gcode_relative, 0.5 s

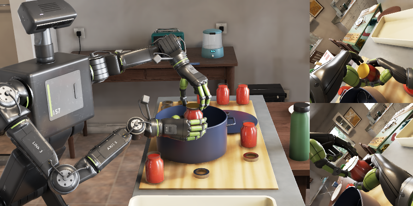R 467 266 1025, 15 98 -9, 99 -15 0, 50, tips 15 13 124, 21 78 125, 4 79 125, -13 80 121, -27 83 109. L 466 252 1084, 0 -1 -100, -100 4 0, 56, tips 15 -11 125, 24 -83 125, 6 -82 126, -10 -40 64, -21 -40 58. Base. Camera 1293 -1065 1634, -57 75 -33, 81 59 -5

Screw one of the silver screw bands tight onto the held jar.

T1 G91 G1 X0.0 Y0.0 Z0.0 A0.0 B0.0 C0.0 S35.5
T2 G91 G1 X0.5 Y13.8 Z3.9 A-0.1 B0.1 C1.0 S65.6
T2 M100 (thumb) -0.1 2.4 0.0
T2 M100 (index) 0.0 -1.5 0.0
T2 M100 (middle) 0.0 -2.9 0.0
T2 M100 (ring) 0.0 0.0 1.1
T2 M100 (little) -0.2 0.1 1.0
